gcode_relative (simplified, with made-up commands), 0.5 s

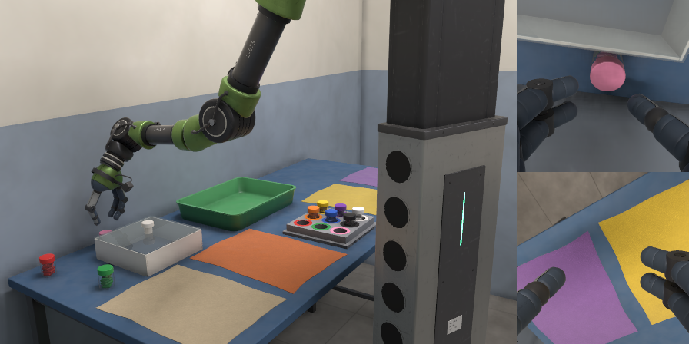R 360 -499 228, 0 1 -100, 0 100 1, 60, tips 0 -39 145, 12 38 146, -12 38 146. L 563 520 95, 19 9 -98, -42 91 0, 39, tips 0 29 146, 12 -28 146, -12 -28 146. Base. Camera -779 835 555, 83 -50 -26, -52 -85 -3

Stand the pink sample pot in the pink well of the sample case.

T1 G91 G1 X0.0 Y0.0 Z0.0 A0.0 B0.0 C0.0 S60.1
T2 G91 G1 X0.1 Y2.8 Z-5.1 A-0.2 B0.2 C0.0 S41.1
T2 M100 (thumb) 0.0 2.6 0.1
T2 M100 (index) 0.0 -2.4 0.1
T2 M100 (middle) 0.0 -1.9 0.1
